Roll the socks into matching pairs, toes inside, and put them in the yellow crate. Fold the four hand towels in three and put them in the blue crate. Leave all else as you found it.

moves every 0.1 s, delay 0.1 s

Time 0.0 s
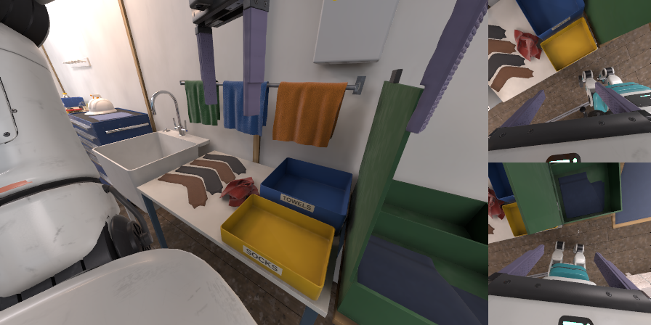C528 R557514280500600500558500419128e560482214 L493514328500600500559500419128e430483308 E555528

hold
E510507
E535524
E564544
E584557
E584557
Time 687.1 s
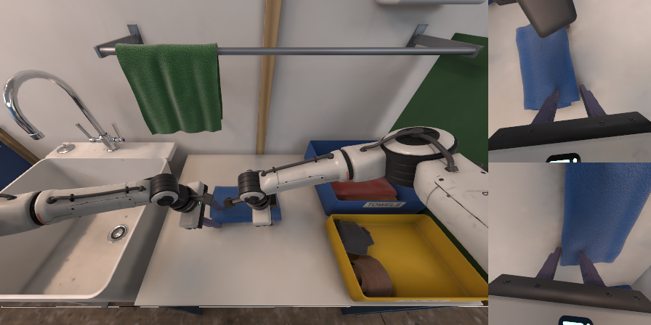C545 R525644323531593520500479598046e572549302 L478643320537591519500521402052e388563276 E500545

hold
R500500500500500500495 L500500500500500500495
hold
R500500500500500500495 L500500500500500500495
hold
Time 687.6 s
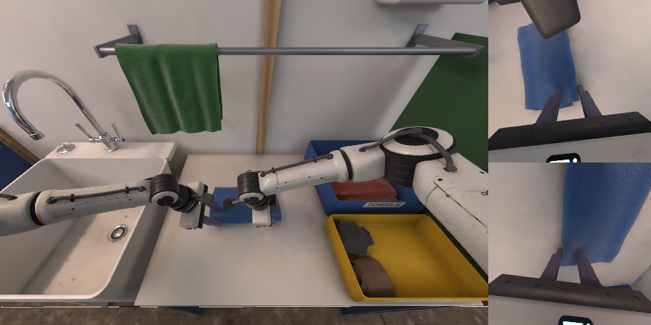C545 R525644323531593520500479598036e572549302 L478643321537591519500521402042e388564276 E500545

R500501500500500500495 L500501500500500500495
hold
R500501500500500500495 L500501500500500500495
hold
R500501500500500500495 L500500500500500500495
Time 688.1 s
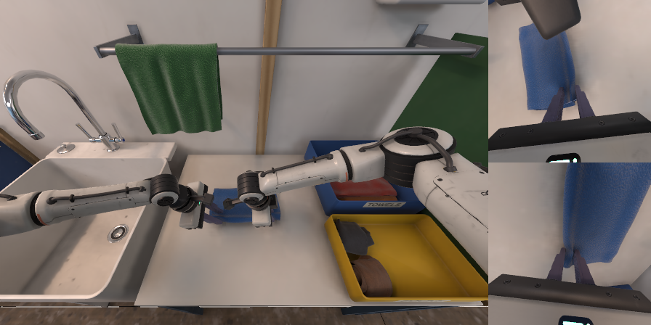C545 R525644323531593520500479598022e572549302 L478643321537591519500521402028e388564276 E500545

hold
R501501501499500500495 L499501500500500500495
hold
R501501500500500500495 L500501501500500500495
hold
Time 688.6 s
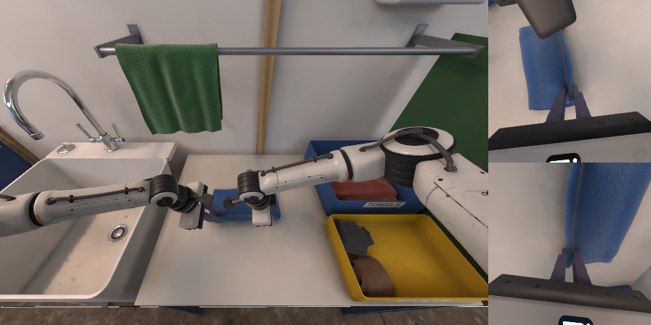C545 R525644323531593520500480598014e572549302 L478643320538591520500521402019e387564275 E500545

R501501501500500500497 L499501501500500500495
hold
R501502500500500500497 L499503500500500501497
hold
L499503500499500501497
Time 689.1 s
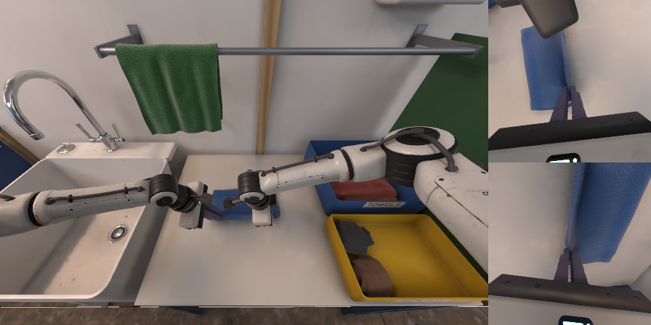C545 R525643323530593520499479598006e572549302 L478643321538590520500522402009e387564275 E500545

R501502500
R501501501 L498504500
R501501502 L498504501
hold
R501502502 L498504501
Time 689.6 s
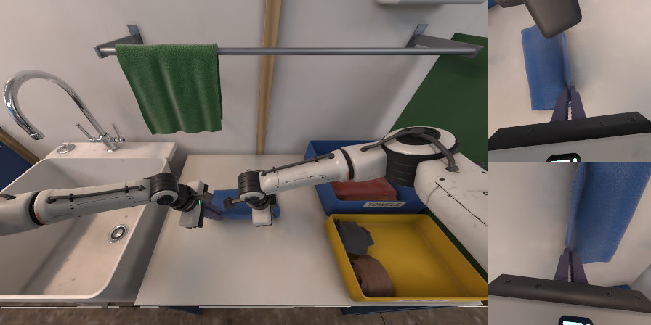C545 R525643323530593520499479598006e572549302 L479643321538590520500521402007e388563276 E500545

R501501503 L498504502
L498504503
R501501503
L497504502
R500501503 L497503502
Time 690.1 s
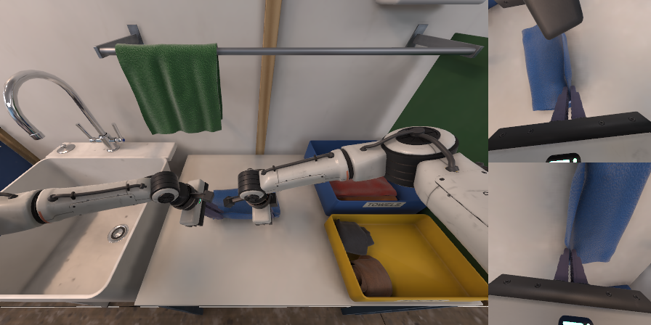C545 R525643324530593520500479598006e572549303 L479642322538590519500521402007e388563276 E500545

L498503502
R501501502 L498504502
R501501503 L498503502
L498503502
R500501503 L498503503
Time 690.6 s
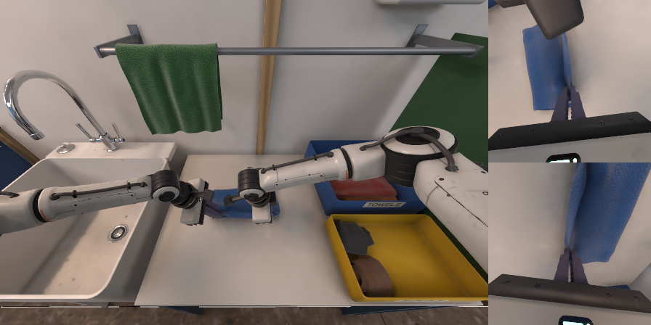C545 R525643325530593520499479598006e572549303 L479642323538590519500521402007e388563277 E500545

R500501503
R501501503 L498502502
R501500503 L498502503
R501500503 L499502503
R501501503 L499502503
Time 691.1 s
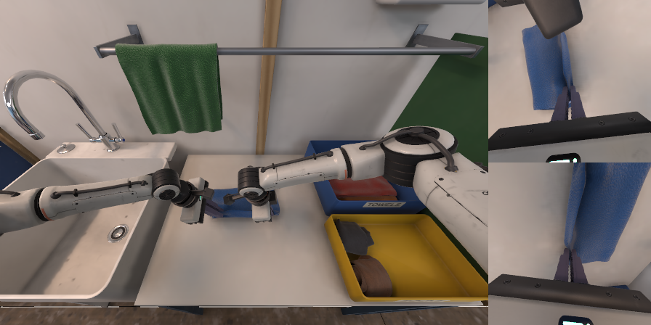C545 R525643326530593520499479598006e572549303 L478642324538591519500521402007e389563277 E500545

R500501503 L499502503
L499501503
R500500502 L499501503
R500500503 L499502504
hold
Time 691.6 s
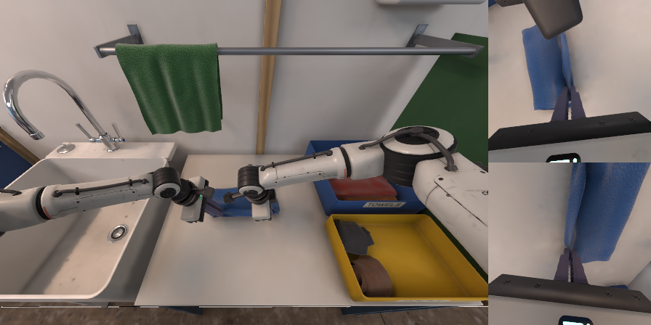C545 R525643327530593520500479598006e572549303 L478642325538591519500520402007e389563277 E500545

R500501502 L499501503
R500500502 L499501503
R501500502 L500501503
R501500503 L500501503
L499501503
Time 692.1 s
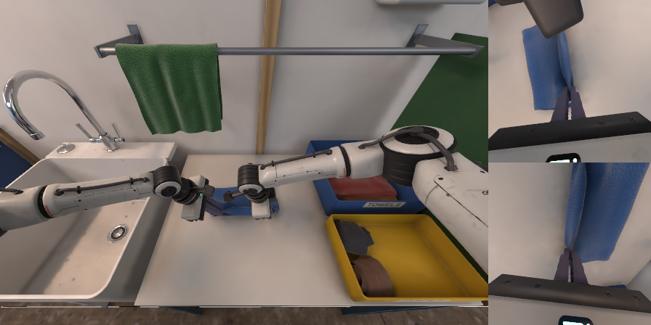C545 R525643328530593520499479598006e572549303 L478642326538591519500520402007e389563278 E500545

R500501502 L499501503
L499501503
L500501503
R500500500
hold
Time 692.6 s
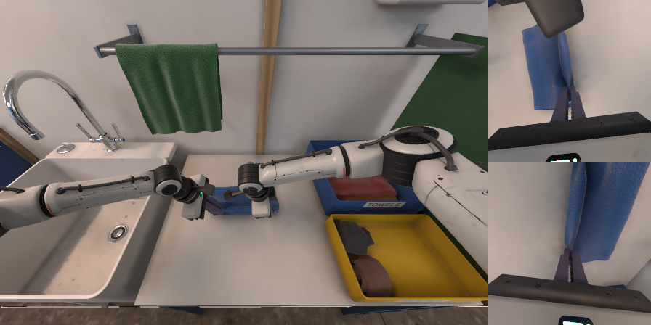C545 R525643329530593520500479598006e572549303 L478642327538591519500520402007e390563278 E500545

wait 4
R500501501
hold
hold
R500494502500500499492 L499494503501500500497
R500487504501500499500 L499487505502500500500
R500484505502500500500 L500484506502500500500e498491502
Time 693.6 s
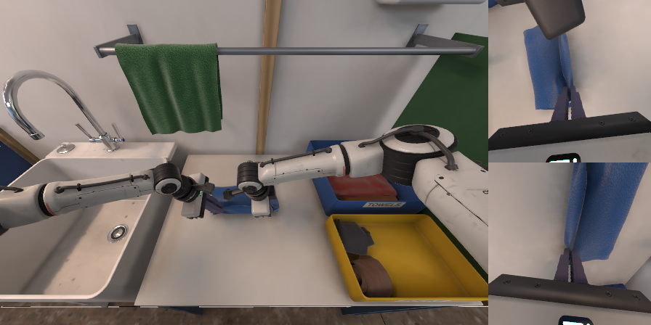C545 R524641329531593520499479598005e571548302 L478640328538591520500521402007e390563278 E500545

R501484504 L501484505502500500500e499490503
R500484504501500500500 L501484504
R499483504502500500500 L500483504502500500500
R500480505504500499500e500484501 L500480506504500500500
R501476506505500499500e503484500 L500476507506500500500
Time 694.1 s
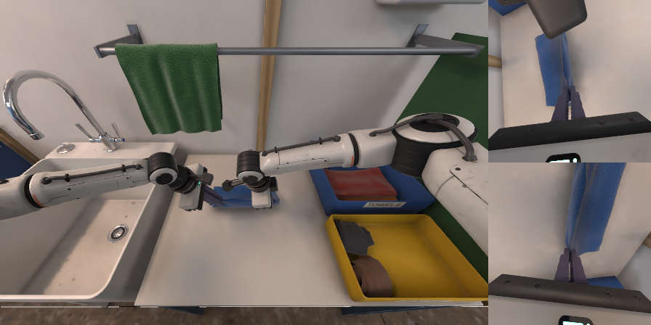C545 R524631332530592524499475597005e573543303 L478631330538590523500525403006e389558279 E500545

R500474506506500500500e503485499 L500474507506500500500e497494498
R500474507506501500500 L501474508506500500500e497489500
R500474507506501499500 L500476507506500500500
R500473506506500500500 L500473507507500500500
R500468502508500500500 L500467503508500500500
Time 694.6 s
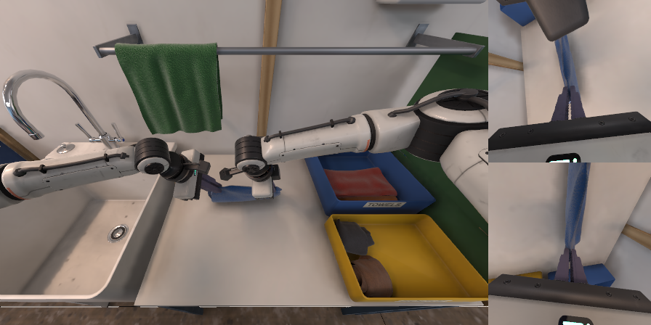C545 R524617335531589534500465594005e574534303 L478617334537587533500536407006e386553278 E500545

R501462499509500500500 L500461500509500500500
R500458497509500499500 L500459498509500500500
R500459497509500499500e502474495 L500460498509500500500
R500462496508500499500 L500462497508500500500
R500464494506501500500 L500463495507500500500
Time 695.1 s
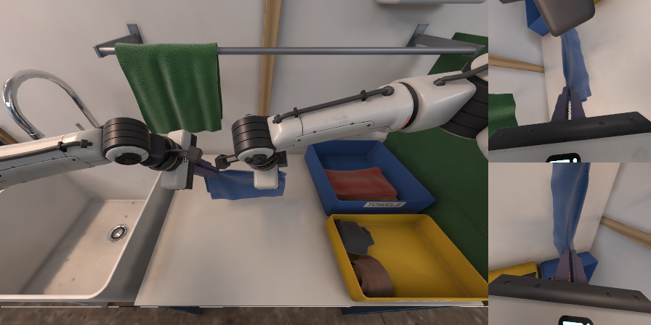C545 R524595334530582548499450586005e577522301 L478595334537580547500550414006e383546276 E500545

R501465494505501500500 L500465494506500500500
R501468494505500499500e500477493 L500468494505500500500e497485498
R500481496504500499500e498480494 L500481496
Re499493498 L500494499
L500500501
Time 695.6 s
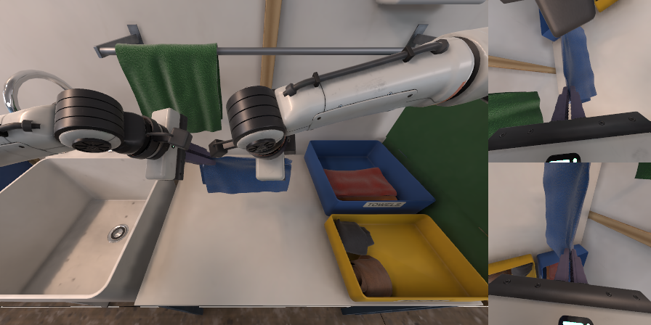C545 R525580331531578555500442582005e577511297 L478580331537576553500557418006e382539275 E500545

R500500501
L500500500501500500500
hold
hold
R500499500
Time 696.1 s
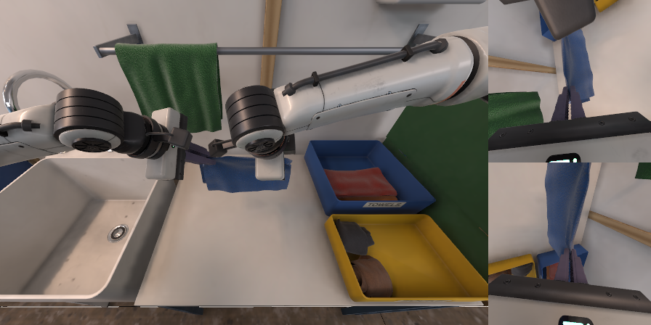C545 R525580331531578555500443582005e577511297 L478580331537576553500557418006e382539275 E500545

hold
hold
L500500500
hold
hold
